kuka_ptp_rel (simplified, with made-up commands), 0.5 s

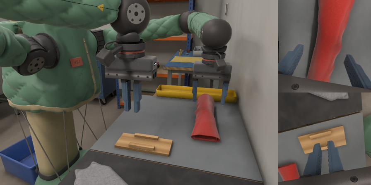R joints -33 117 39 122 110 -80 -50, 618 -384 134, 0 0 -100, -99 -10 0, 13. L joints 102 15 -96 91 101 -86 -10, 770 -125 78, 0 0 -100, -99 -10 0, 78. Torso joints 460. Base. Camera 824 -785 332, -40 85 -34, 91 42 -2

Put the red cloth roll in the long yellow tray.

L: PTP_REL {A1 -1.86, A2 0.15, A3 -1.30, A4 1.74, A5 -1.93, A6 1.97, A7 1.48}
L: GRIP(73.9)
